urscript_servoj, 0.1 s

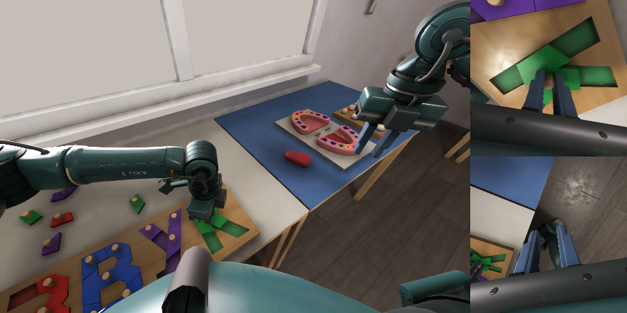R joints 86 79 -62 122 -78 111 77, 341 -346 237, 0 0 -100, -53 -85 0, 24. L joints 81 17 -96 108 -101 85 -20, 358 7 42, 0 2 -100, 93 -38 -1, 13. Torso joints 296. Base. Camera 110 -15 488, 71 -14 -69, -19 -98 0
servoj([1.5027, 1.3709, -1.0846, 2.1216, -1.3583, 1.9334, 1.3401]) # right
rq_move(200) # right
servoj([1.4205, 0.2995, -1.6790, 1.8856, -1.7553, 1.4893, -0.3571]) # left
rq_move(225) # left
set_torso([0.296])
set_base([0.000, 0.000, 0.0000])

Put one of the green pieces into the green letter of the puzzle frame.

servoj([1.4088, 0.2968, -1.6888, 1.8778, -1.7689, 1.4784, -0.3591]) # left
rq_move(255) # left
